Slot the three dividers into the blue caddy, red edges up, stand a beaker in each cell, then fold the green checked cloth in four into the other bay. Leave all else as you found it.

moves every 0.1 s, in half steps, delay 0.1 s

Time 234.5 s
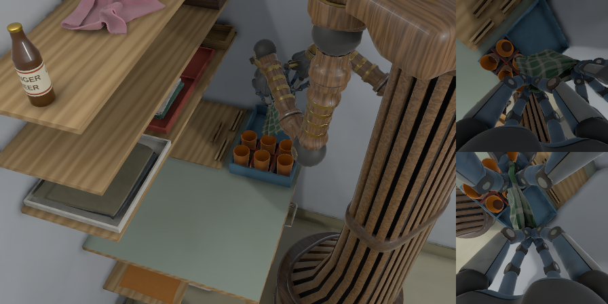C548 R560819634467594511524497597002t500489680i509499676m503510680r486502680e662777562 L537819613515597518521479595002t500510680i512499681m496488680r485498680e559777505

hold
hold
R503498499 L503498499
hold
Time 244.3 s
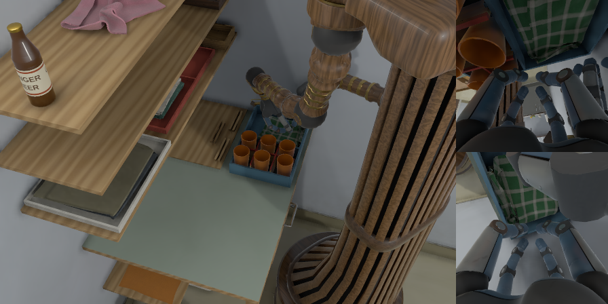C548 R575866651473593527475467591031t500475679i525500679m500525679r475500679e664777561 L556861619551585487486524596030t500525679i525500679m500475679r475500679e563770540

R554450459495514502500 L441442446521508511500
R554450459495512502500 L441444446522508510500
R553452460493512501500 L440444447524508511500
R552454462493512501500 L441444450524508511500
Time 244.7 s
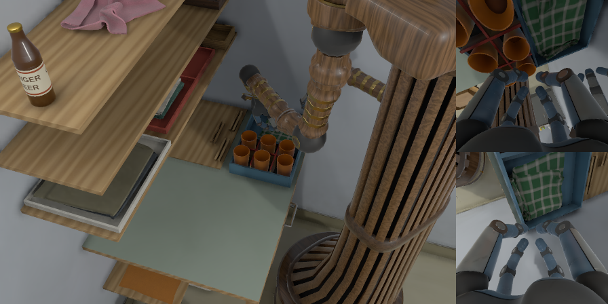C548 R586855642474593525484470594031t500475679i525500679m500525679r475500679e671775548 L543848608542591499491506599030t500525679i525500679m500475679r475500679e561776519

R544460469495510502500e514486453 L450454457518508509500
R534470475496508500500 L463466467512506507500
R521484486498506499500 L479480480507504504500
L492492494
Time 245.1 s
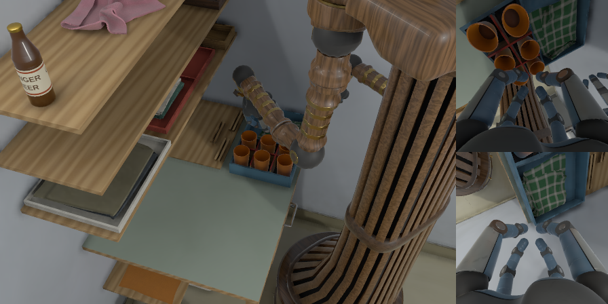C548 R595847636475594524491474596031t500475679i525500679m500525679r475500679e675771538 L533839600535593509496492600030t500525679i525500679m500475679r475500679e558777503

hold
hold
R474512502494494499500t500502500i498500500m500498500r502500500
R443526506488488501500t500505500i494500500m500494500r505500500 L502498496
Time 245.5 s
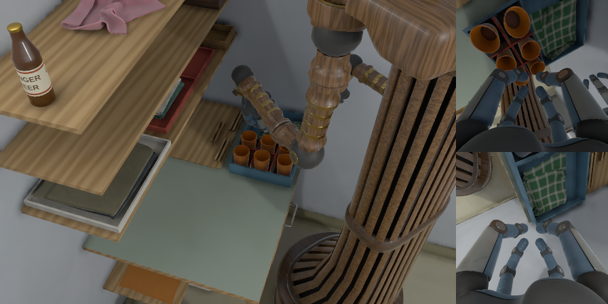C548 R594847636476594523491474596031t500475679i525500679m500525679r475500679e675771537 L532839600536593509496492600030t500525679i525500679m500475679r475500679e557777503

R423534509486484501500t500505500r505500500
R416536509484482500500t500505500i494500500m500494500r506500500
R415536511484480500500t500505500i495500500m500495500r506500500
R412538512484480500500t500505498i492500496m500491496r508500496
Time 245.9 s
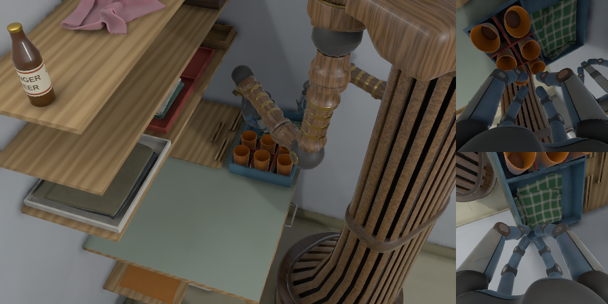C548 R579854638474596511481483597020t500480679i520500679m500519679r480500679e668776553 L532839600535593509496492600030t500525679i525500679m500475679r475500679e557777503

R413538510482482499500t500502499i497500499m500498499r503500499
R413536510481482501500t500501500
R413536510483482502500
R415538511485482503500i501500501
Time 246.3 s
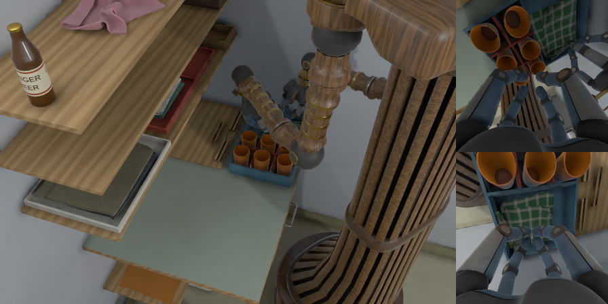C548 R557864640474596493466498594012t500484678i515500678m500515678r485500678e655777575 L532839600535593509496492600030t500525679i525500679m500475679r475500679e557777502

R425542510486484501500
R439544508488486501500
R456546506492492502500
R470546505496496503500
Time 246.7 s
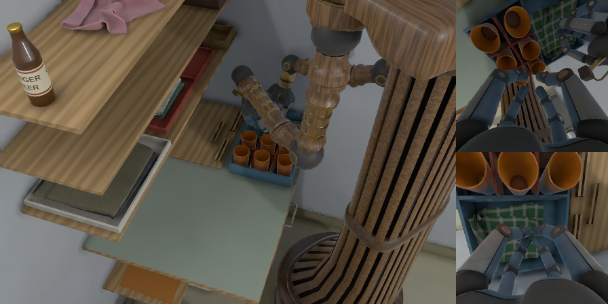C548 R542873642476595482456506590012t500484679i516500679m500516678r484500678e639772596 L532839600535593509496492600030t500525679i525500679m500475679r475500679e557777502

R483544502
R488542501499500502500
R491542500
R492540502
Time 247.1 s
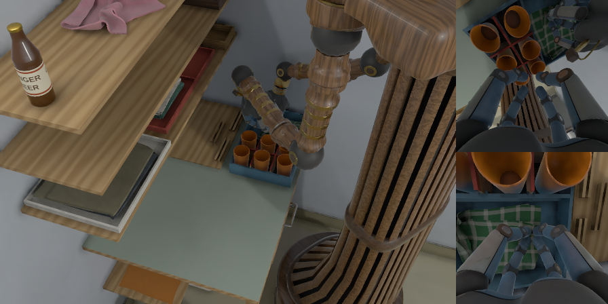C548 R537885643476595479454508589012t500484679i516500679m500516678r484500678e630767605 L532839600535593509496492600030t500525679i525500679m500475679r475500679e557777502

R494538503
R495532502
R498518499
hold
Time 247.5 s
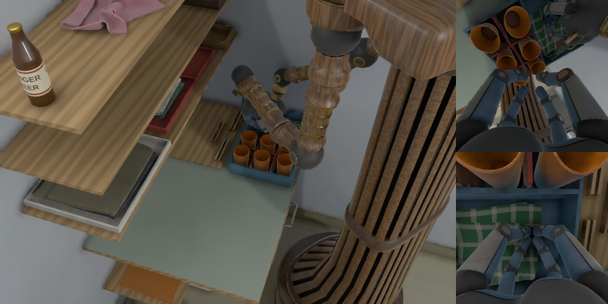C548 R535893643476595479454508589012t500484679i516500679m500516678r485500678e619761611 L532839600536593509496492600030t500525679i525500679m500475679r475500679e557777502

Rr499500501
hold
Rr498500502
hold
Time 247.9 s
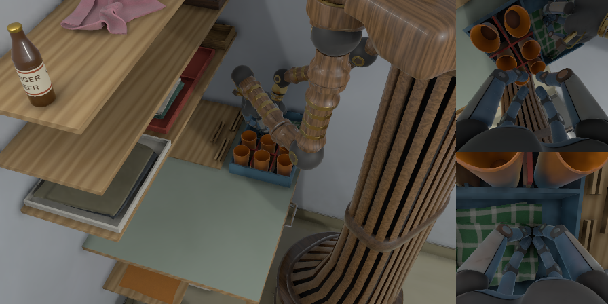C548 R535893643475595479454508589012t500484679i516500679m500516678r486500678e618760611 L532839600536593509496492600030t500525679i525500679m500475679r475500679e557777502

R502498496r497500502
R501500494
R498500490
R495500484r496500502
R493500478
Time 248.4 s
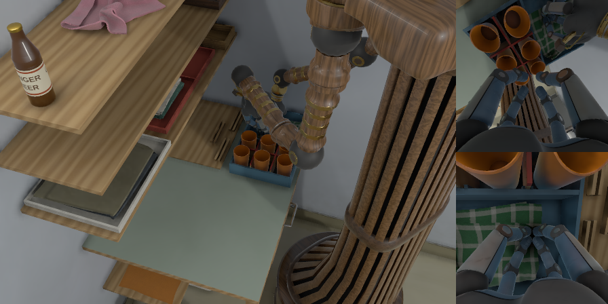C548 R534893643475595479454508589012t500484679i516500679m500516678r486500678e618760611 L532839600536593509496492600030t500525679i525500679m500475679r475500679e557777502

R493498476r495500502
R491498475
R490500476r495499502
R491500479r495499502
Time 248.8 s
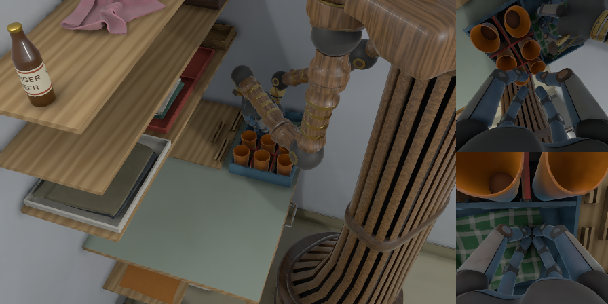C548 R532893639475595479454508589012t500484679i516500679m500516678r485501678e618761609 L532839600536593509496492600030t500525679i525500679m500475679r475500679e557777502

R494500481
R498500487
Rr495499503
R502498496r494499503
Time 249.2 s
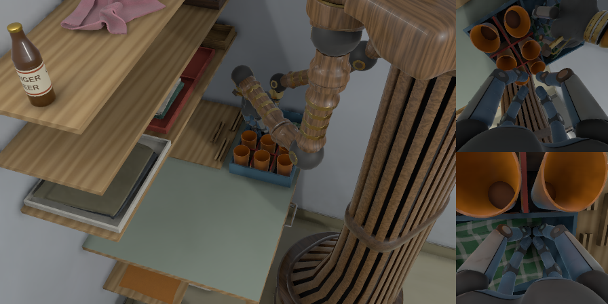C548 R530894635476595479454508589012t500484679i516500679m500516678r485500678e617762607 L532839600536593509496492600030t500525679i525500679m500475679r475500679e557777502

hold
hold
R504482500t500494501i506500500m500506501r488499503
R507462504t500488500i511500500m500512500r481499502
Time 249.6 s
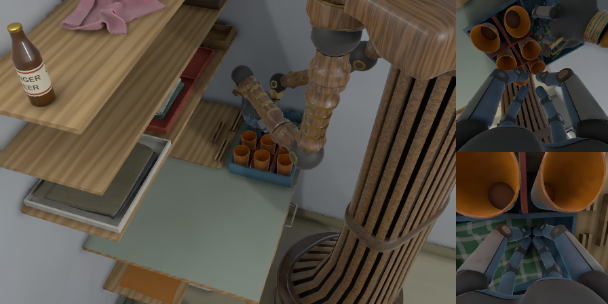C548 R530893635475595479454508589012t500484679i516500679m500516678r484500679e618762607 L532839600536593509496492600030t500525679i525500679m500475679r475500679e557777502

R511452506t500487500i513500500m500513500r484500500
R514448508r494500498
R521442507502504501500r501500499
R532438504503508499500
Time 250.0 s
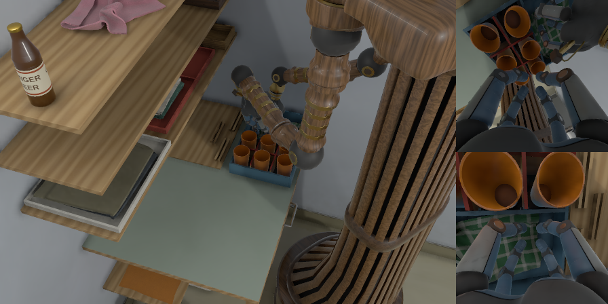C548 R532884637475595479454508589037t500471679i528500679m500528678r467500680e628767603 L532839600536593509496492600030t500525679i525500679m500475679r475500679e557777502

R552436496506516497500
R566436492509522496500
R574438490509524496500
R575438490510524494500
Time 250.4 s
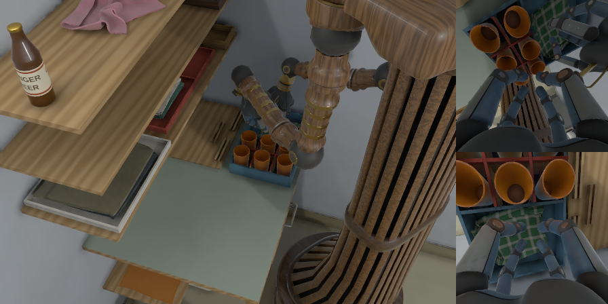C548 R542870637475596486465504594040t500470679i530500679m500530679r470500679e643774589 L532839600536593509496492600030t500525679i525500679m500475679r475500679e557777502

R575438488510524494500
R574440490510524494500
R574440490510524494500
R574438490510526494500
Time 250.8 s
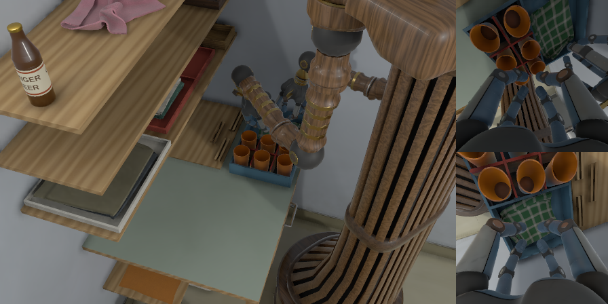C548 R559857635476597498483498598040t500470679i530500679m500530679r470500679e657777572 L532839600536593509496492600030t500525679i525500679m500475679r475500679e557777502

R574440490510526494500
R571444490510522494500
R557454492509518496500
R540468494506514497500
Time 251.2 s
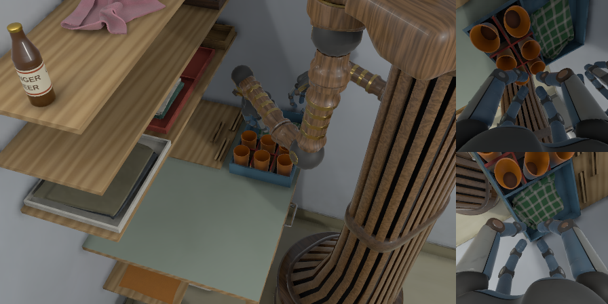C548 R573845633479598508499492600040t500470679i530500679m500530679r470500679e667776557 L532839600536593509496492600030t500525679i525500679m500475679r475500679e557777503

R519482499
hold
hold
hold
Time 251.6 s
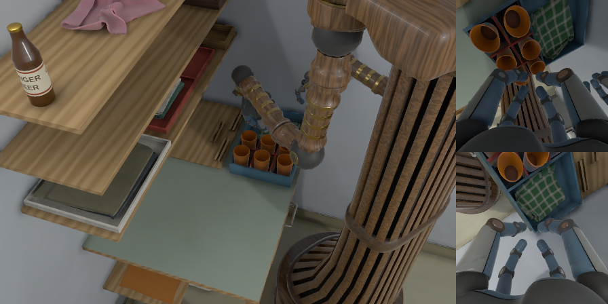C548 R580839633482597513507488599040t500470679i530500679m500530679r470500679e669776553 L532839600536593509496492600030t500525679i525500679m500475679r475500679e557777503

hold
hold
hold
hold
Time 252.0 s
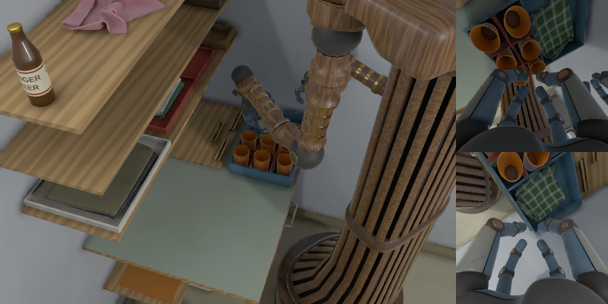C548 R579839633482598513507488599040t500470679i530500679m500530679r470500679e669776553 L532839600536593509496492600030t500525679i525500679m500475679r475500679e557777502

R503500499
hold
hold
hold
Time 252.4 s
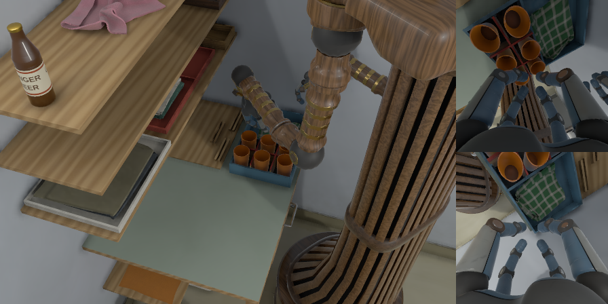C548 R580839633482598513506488599040t500470679i530500679m500530679r470500679e669776553 L532839600536593509496492600030t500525679i525500679m500475679r475500679e557777503

hold
hold
hold
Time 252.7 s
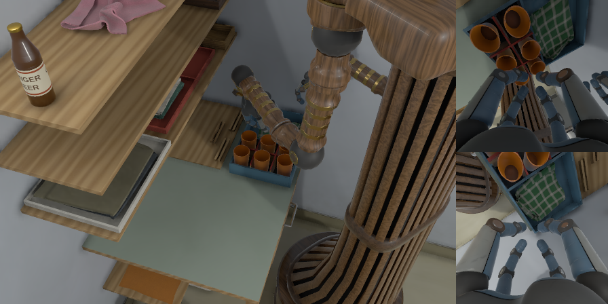C548 R580839633482598513507488599040t500470679i530500679m500530679r470500679e669776553 L532839600536593509496492600030t500525679i525500679m500475679r475500679e557777503

R501498498
done
